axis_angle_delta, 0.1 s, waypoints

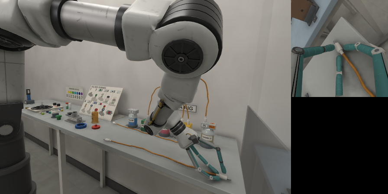R 498 -576 16, 24 -68 -69, -23 65 -72, 25, tips 0 -20 199, 16 8 199, -16 8 199. Base. Camera -36 -650 358, 77 62 -14, 63 -77 3

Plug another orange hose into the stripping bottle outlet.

position: -0.1 0.0 -0.1; rotation: 0.05 -0.03 -1.00 0.5; gripper: 0.0; thumb: 0.0 0.2 0.0; index: -1.7 -0.9 -0.7; middle: 1.6 -0.8 -0.7
base: 0.0 0.0 0.0
